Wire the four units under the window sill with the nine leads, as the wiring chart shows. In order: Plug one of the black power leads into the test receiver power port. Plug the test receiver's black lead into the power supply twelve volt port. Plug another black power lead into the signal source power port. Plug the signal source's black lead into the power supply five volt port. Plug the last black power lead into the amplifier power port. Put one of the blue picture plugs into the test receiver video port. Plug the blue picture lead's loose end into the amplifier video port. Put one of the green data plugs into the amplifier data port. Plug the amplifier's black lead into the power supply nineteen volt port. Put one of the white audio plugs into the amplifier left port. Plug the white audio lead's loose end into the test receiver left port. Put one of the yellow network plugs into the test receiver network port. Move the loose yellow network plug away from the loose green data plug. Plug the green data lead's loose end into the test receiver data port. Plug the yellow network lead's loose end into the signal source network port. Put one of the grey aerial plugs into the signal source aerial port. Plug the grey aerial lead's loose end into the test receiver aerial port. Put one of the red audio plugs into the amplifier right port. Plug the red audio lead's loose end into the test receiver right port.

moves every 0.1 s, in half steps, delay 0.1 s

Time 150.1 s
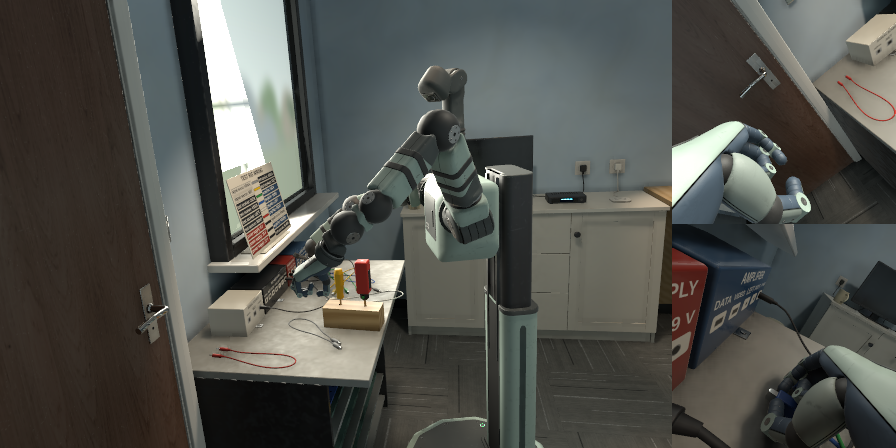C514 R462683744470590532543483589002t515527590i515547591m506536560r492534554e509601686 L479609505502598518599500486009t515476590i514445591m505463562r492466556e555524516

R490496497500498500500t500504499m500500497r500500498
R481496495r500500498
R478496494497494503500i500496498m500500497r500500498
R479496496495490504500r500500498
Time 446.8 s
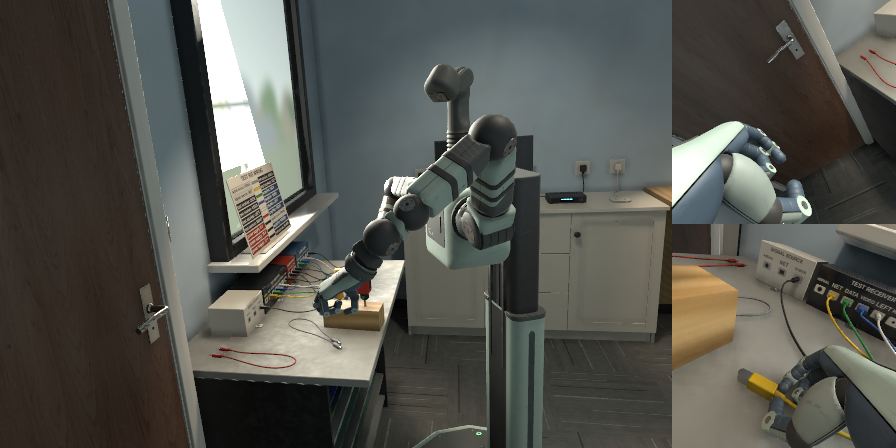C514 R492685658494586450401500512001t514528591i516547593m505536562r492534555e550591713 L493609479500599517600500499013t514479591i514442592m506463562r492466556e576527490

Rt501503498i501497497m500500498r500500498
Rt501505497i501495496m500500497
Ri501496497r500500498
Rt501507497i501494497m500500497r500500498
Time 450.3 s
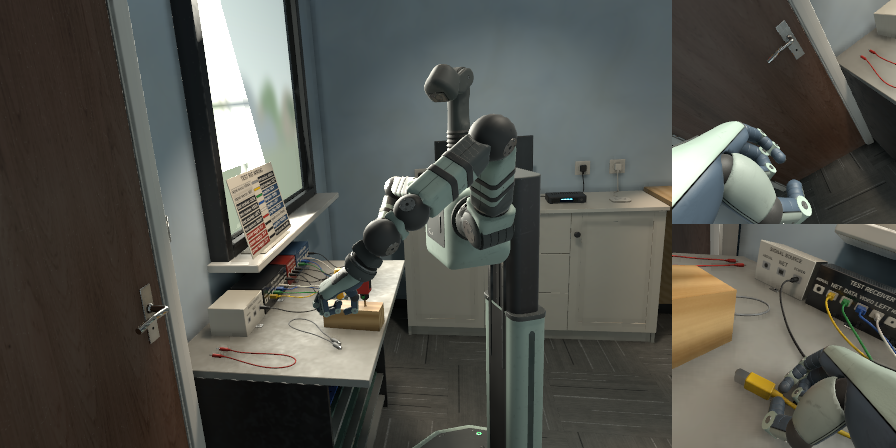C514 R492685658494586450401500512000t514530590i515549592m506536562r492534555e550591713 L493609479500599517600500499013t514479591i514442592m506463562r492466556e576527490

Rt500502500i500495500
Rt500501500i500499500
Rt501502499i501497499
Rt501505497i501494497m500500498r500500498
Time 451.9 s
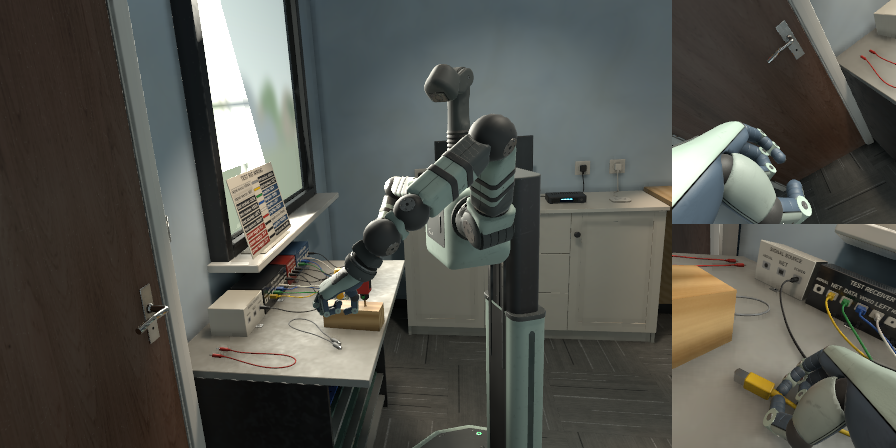C514 R492685658494586450401500512000t515531590i516545592m506537553r492535548e550591713 L493609479500599517600500499013t514479591i514442592m506463562r492466556e576527490

hold
R502492499t501506497r500501499
R500484500t501507497
R495476498500502500500i502493496r500501500
R491470495500504500500
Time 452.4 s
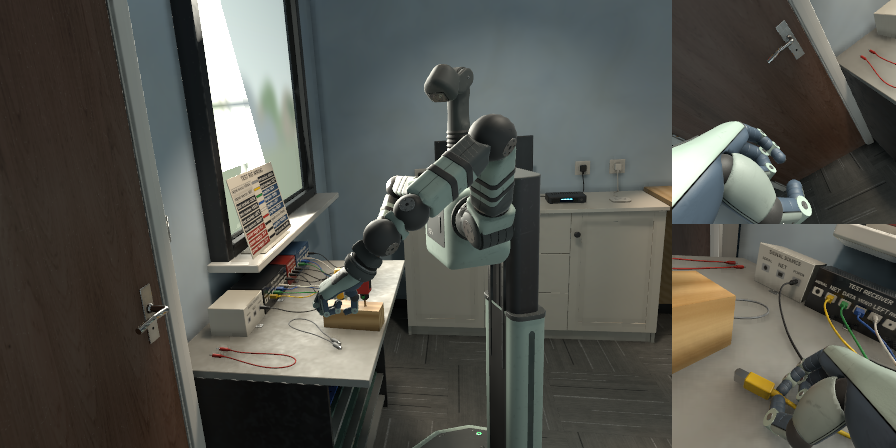C514 R492683658494586450401500512000t515531591i516545592m506537553r492535547e552591713 L493609479500599517600500499013t514479591i514442592m506463562r492466556e576527490

R486464493500506500500
R484462491500508500500
R484462491500508500500t501505497i498496498
R484468493500508500500t501503498i497497499m500500501
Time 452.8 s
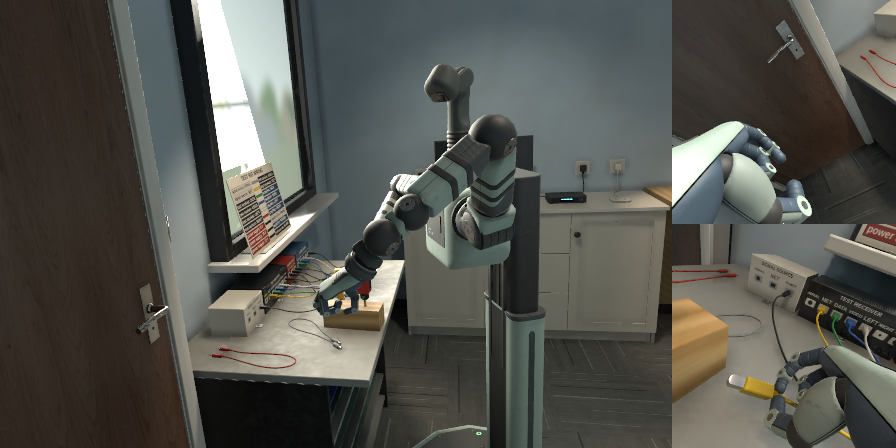C514 R488676657492586450401500517000t514531591i519544591m506537553r492536547e556590714 L493609479500599517600500499013t514479591i514442592m506463562r492466556e576527490

R491480495m500500502r500500501
Rr500499502
Rt501504498m500500502
hold
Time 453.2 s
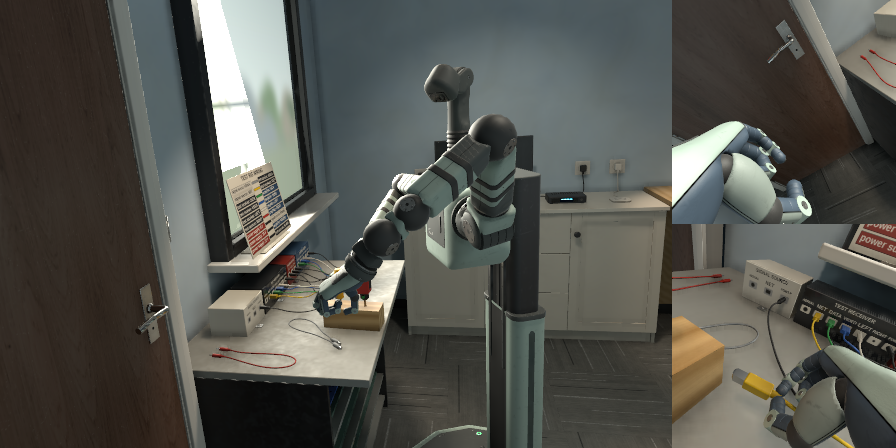C514 R486672656490586451402500520000t514530591i516544592m506537555r492535548e558589714 L493609479500599517600500499013t514479591i514442592m506463562r492466556e576527490

R500500500499502498500r500500501
R489496494492508486500t501505498i501496498
R477492486486516469500
R469490482480522456500
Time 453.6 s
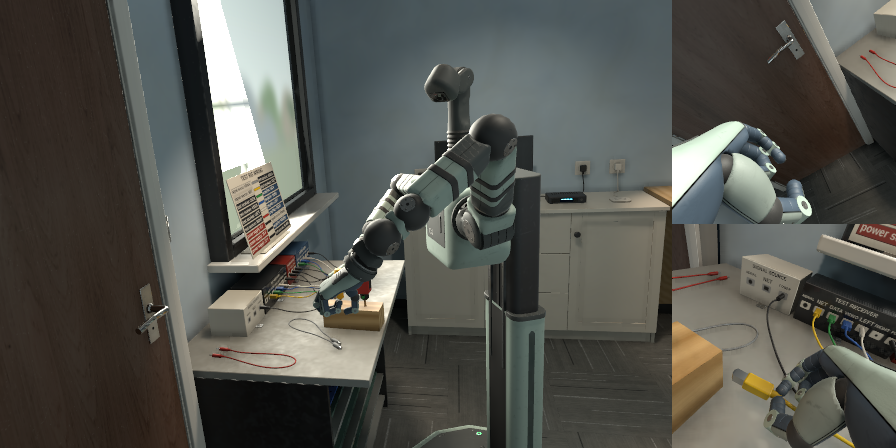C514 R484672654497584446404513526000t514530591i516544592m506537556r492535550e553589714 L493609479500599517600500499013t514479591i514442592m506463562r492466556e576527490

R464488480477524449500t501506497i501495497m500500499r500500499
R462488481476526445500m500500498r500501498
R462488481476528445500t501507496i501494496e421490465
R464488480474528446500
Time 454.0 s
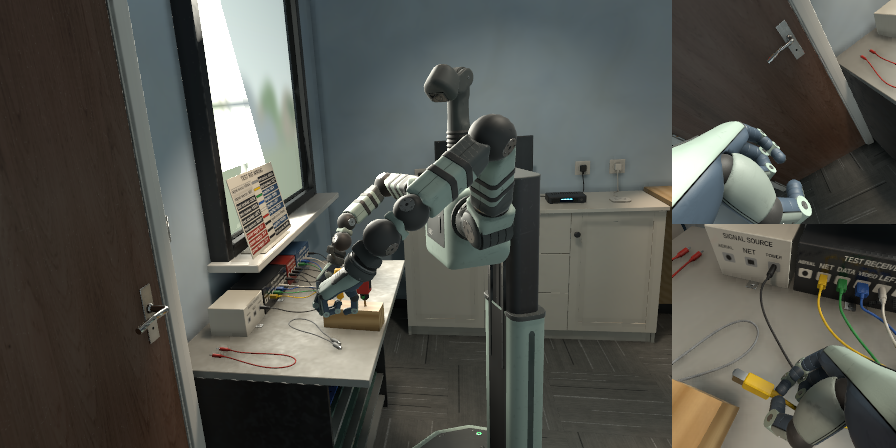C514 R477669650515572432421550536000t514531591i516544592m506537554r492536548e541586710 L493609479500599517600500499013t514479591i514442592m506463562r492466556e576527490

R465490477474530446500m500501499
R460490471470532452500r500500499
R460494464468536457500i501493496
R460496458464542465500
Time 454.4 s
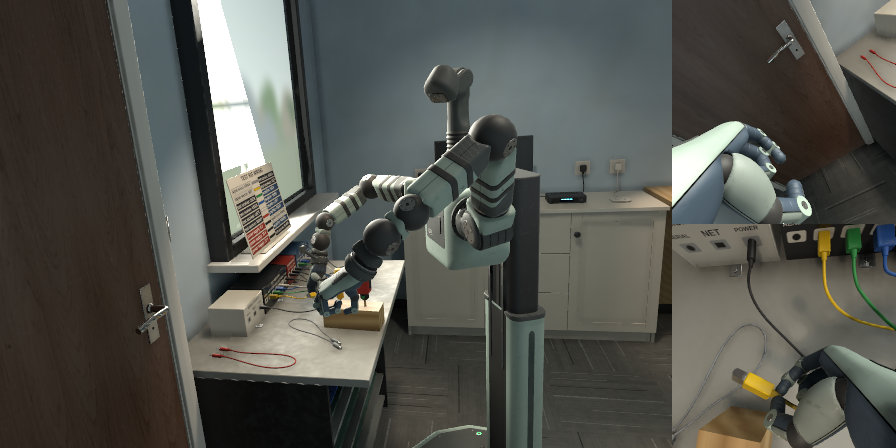C514 R468666644520547414456583535000t514531591i517544592m506538553r492536547e526586702 L493609479500599517600500499013t514479591i514442592m506463562r492466556e576527491

R457498452463548472500
R458500450464548476500
R458500450462550476500
R457502452466550479500
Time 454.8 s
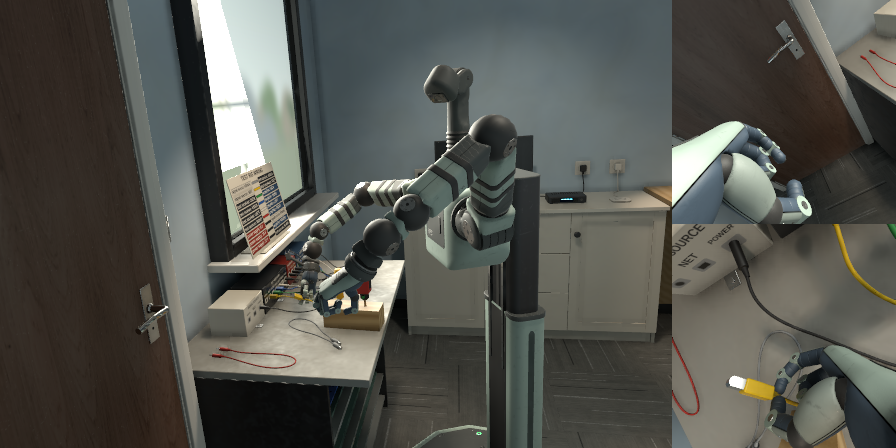C514 R457665633494519402486597520000t513531591i519543592m506538553r492536547e520591697 L493609479500599517600500499013t514479591i514442592m506463562r492466556e576527491

R457506457471552481500
R458512461474552483500
R462516464477550486500
R463518472482548488500
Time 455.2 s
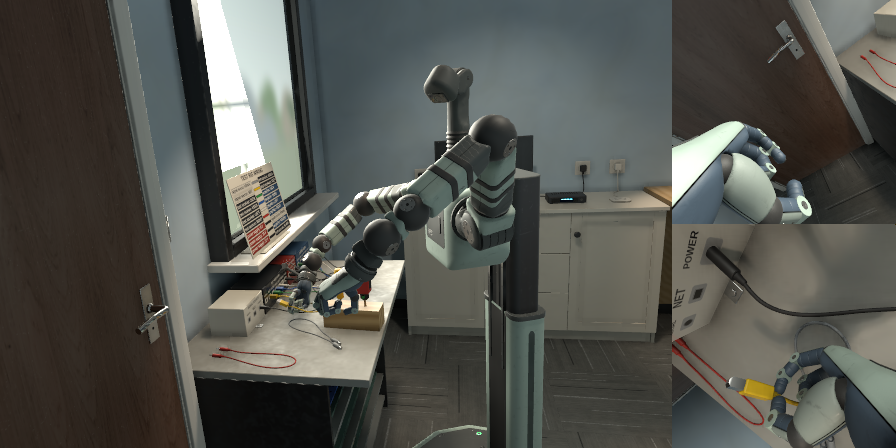C514 R446667623459501409504600499000t513531591i519543591m506538553r492536547e519600694 L493609479500599517600500499013t514479591i514442592m506463562r492466556e576527491

R467518477486540491500
R474520489491524495500e494534479
R480522499495512498500
R491514504
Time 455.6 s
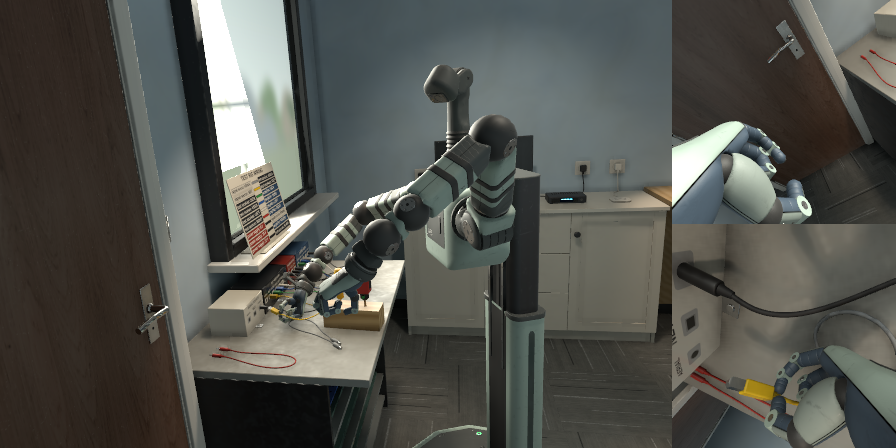C514 R438671620438496422509599488000t513531591i519543591m506538553r492536547e518607690 L493609479500599517600500499013t514479591i514442592m506463562r492466556e576527491

R498504501
hold
R503498501
hold
hold
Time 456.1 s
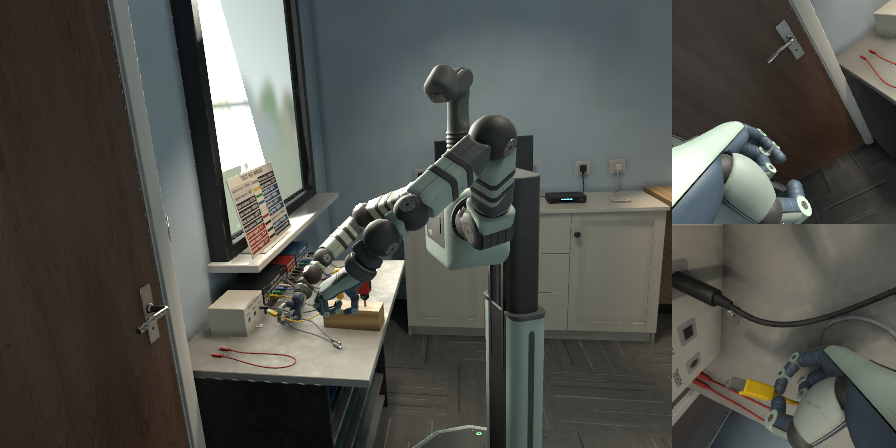C514 R437673620437496423509599487000t513531591i519543591m506538553r492536547e517609689 L493609479500599517600500499013t514479591i514442592m506463562r492466556e576527491

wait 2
R501498502 B500501500
R502498506 B501502500
R505498507 B502503499
R505500507 B502505499
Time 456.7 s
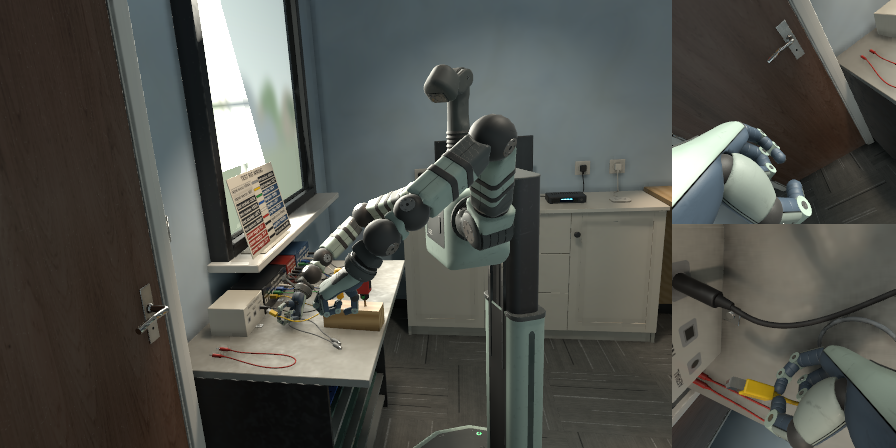C514 R437673620437496423509599487000t513531591i519543591m506538553r492536547e517609688 L493609479500599517600500499013t514479591i514442592m506463562r492466556e576527490

R504500509 B502506499
R504498511 B503507499
R505498513 B503508499
R504498516500498500500 B503508499
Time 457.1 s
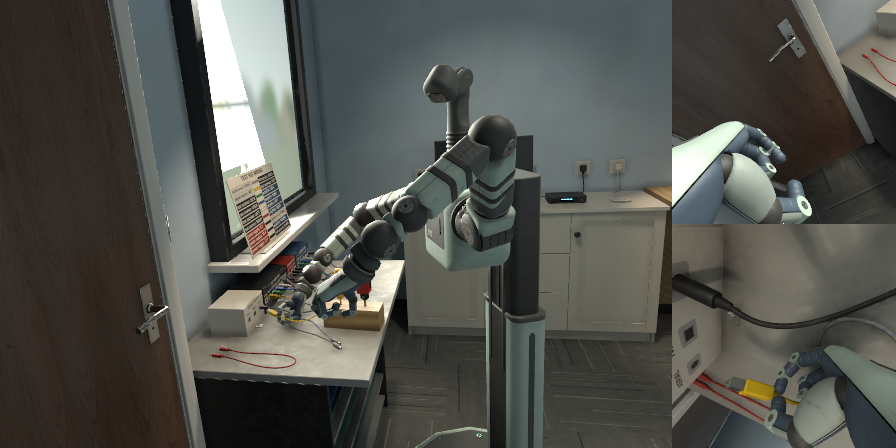C514 R437673620437496423509599487000t513531591i519543591m506538553r492536547e518609687 L492609476500599517600500499013t514479591i514442592m506463562r492466556e575527488

R505498517 B504509499
R506498519 B505510498
R506500521 B505511498
R506498521 B505512498
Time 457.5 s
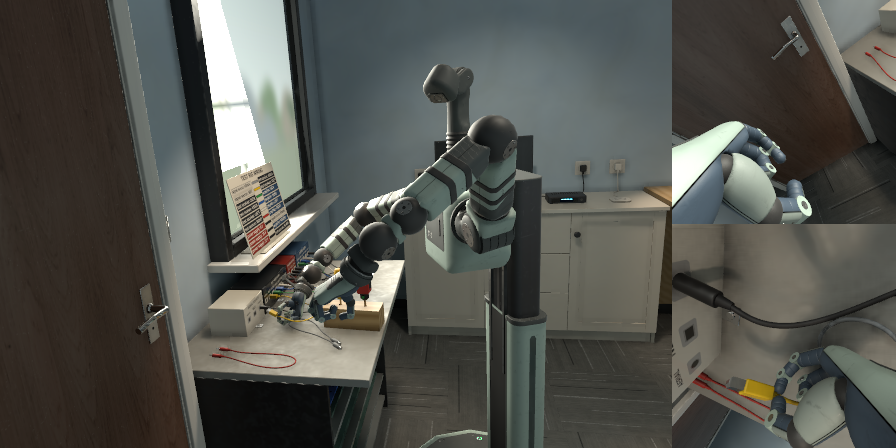C514 R437673620437496422509599487000t513531591i519543591m506538553r492536547e519608685 L490609473500599517600500498013t514479591i514442592m506463562r492466556e573527483

R508498520 B505513498
R509498522500498500500 B505514498
R508498525 B505514498
R506496526 B506514498
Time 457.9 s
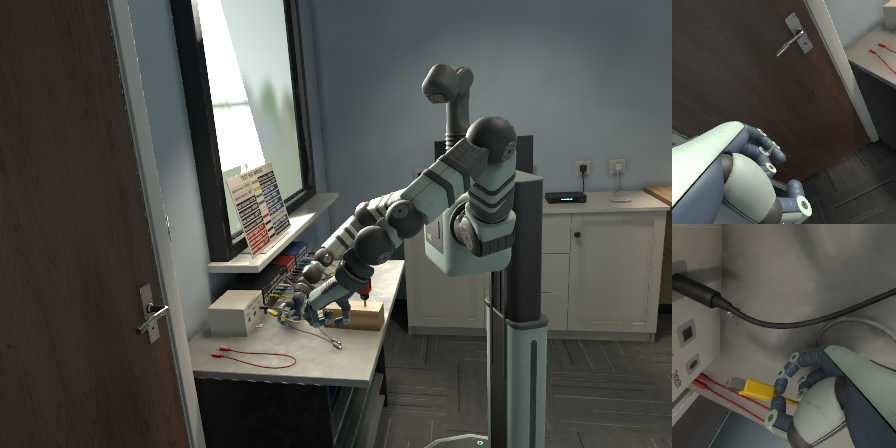C514 R438673620437496422509599487000t513531591i519543591m506538553r492536547e520607681 L488609466501599517600500498013t514479591i514442592m506463562r492466556e571527476

R506498526 B506515498
R507500527 B506515498
R509498527500498500500 B506515498
R509498527 B506515498
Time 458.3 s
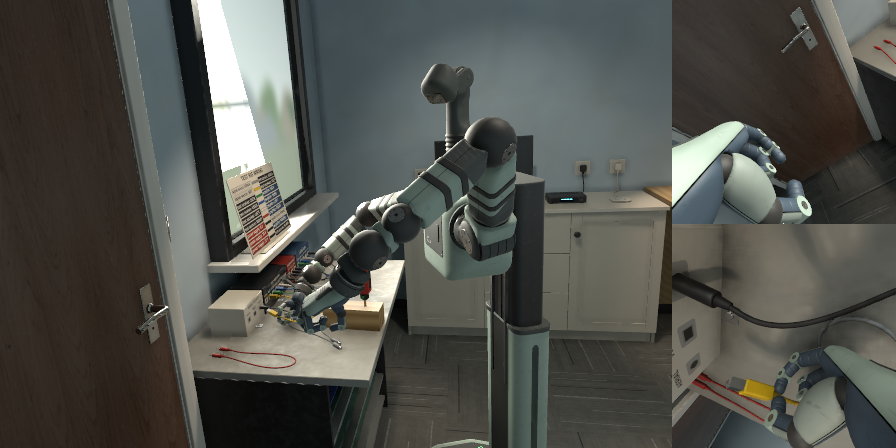C514 R437673620437496423509599487000t513531591i519543591m506538553r492536547e521605676 L486609460501599517600500497013t514479591i514442592m506463562r492466556e569527469

R507498529 B506516497
R509498527 B507515497
R508498525 B507515498
R507500527500498500500 B506515498
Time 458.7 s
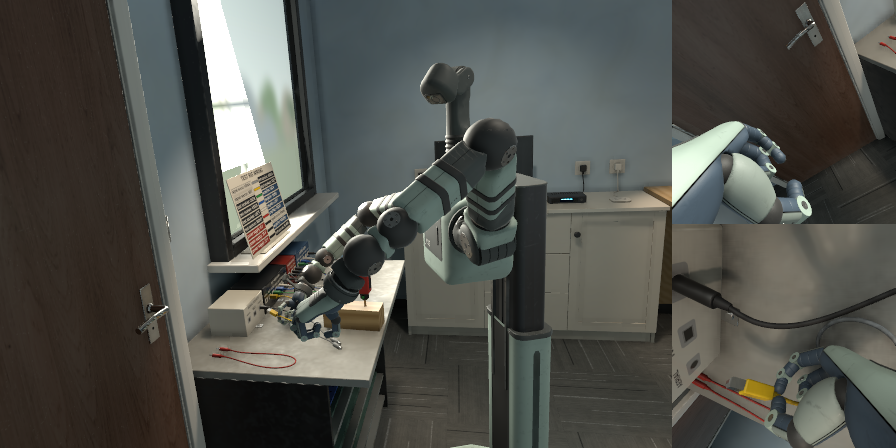C514 R438673620437496423509599487000t513531591i519543591m506538553r492536547e522605673 L483609455501599517600500496013t514479591i514442592m506463562r492466556e567527464

R507500527 B506515498
R508496525 B506515498
R508498525 B506514498
R508498525 B505513498
